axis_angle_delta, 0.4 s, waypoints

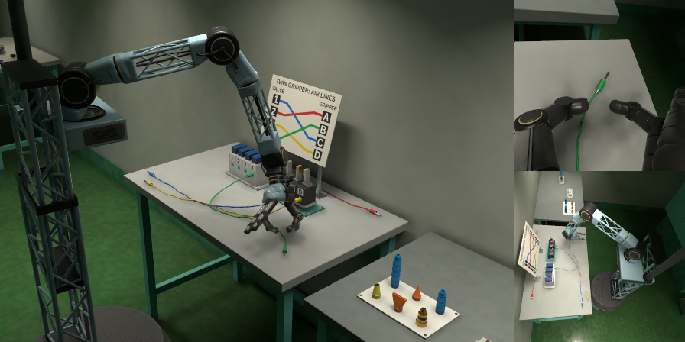R 597 -449 54, -25 -58 -77, -97 16 19, 32, tips 0 -29 157, 30 125 157, 0 26 160, -30 124 157. Base. Camera -448 -1943 1116, 48 77 -41, 85 -53 0

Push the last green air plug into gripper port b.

position: -1.5 -2.4 -2.0; rotation: 0.41 -0.35 -0.84 13.4; gripper: 3.2; thumb: 0.0 0.0 0.0; index: 0.0 0.0 0.0; middle: 0.0 -0.1 0.0; ring: 0.0 -0.1 0.1
base: 0.0 0.0 0.0
